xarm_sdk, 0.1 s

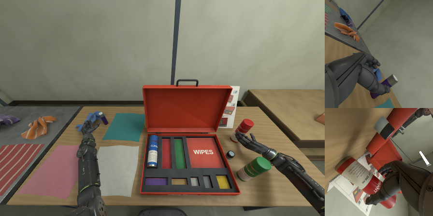R 489 -479 102, 100 0 0, 0 100 0, 74, tips 13 -4 104, 18 82 105, 3 83 105, -10 82 102, -24 84 88. L 586 445 98, 97 -26 0, -26 -97 1, 59, tips 12 -4 105, 18 -76 105, 3 -76 105, -11 -76 102, -23 -75 91. Base. Head 0 43. Camera 135 -1 650, 73 0 -68, 0 -100 0
right.set_servo_cartesian([488.6, -478.6, 102.2, 20.2, 89.7, 20.0])
right.set_gripper_position(780)
right.move_thumb(12.9, -3.9, 104.3)
right.move_index(17.6, 82.2, 105.3)
right.move_middle(3.4, 83.2, 105.2)
right.move_ring(-10.4, 82.4, 102.2)
right.move_little(-23.7, 84.1, 87.9)
left.set_servo_cartesian([586.2, 444.7, 97.9, 124.0, -89.6, 41.0])
left.set_gripper_position(627)
left.move_thumb(12.3, -3.6, 104.6)
left.move_index(18.0, -75.6, 105.4)
left.move_middle(3.1, -75.7, 105.3)
left.move_ring(-10.9, -75.6, 102.0)
left.move_little(-23.1, -75.0, 91.2)
base.move(0.0, 0.0, 0.0)
head.move(0.0, 43.0)

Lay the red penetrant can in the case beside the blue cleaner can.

right.set_servo_cartesian([506.7, -478.5, 99.0, 38.5, 89.8, 38.3])
right.set_gripper_position(700)
right.move_thumb(12.9, -1.9, 104.3)
right.move_index(17.6, 80.3, 105.3)
right.move_middle(3.4, 80.9, 105.2)
right.move_ring(-10.5, 81.8, 102.2)
right.move_little(-23.7, 83.0, 87.9)
left.set_servo_cartesian([586.0, 444.7, 98.0, 125.1, -89.6, 39.9])
left.move_thumb(12.3, -3.3, 104.6)
left.move_index(18.0, -75.7, 105.4)
left.move_middle(3.1, -75.8, 105.3)
left.move_ring(-10.9, -75.7, 102.0)
left.move_little(-23.2, -75.0, 91.2)
head.move(-0.1, 43.0)
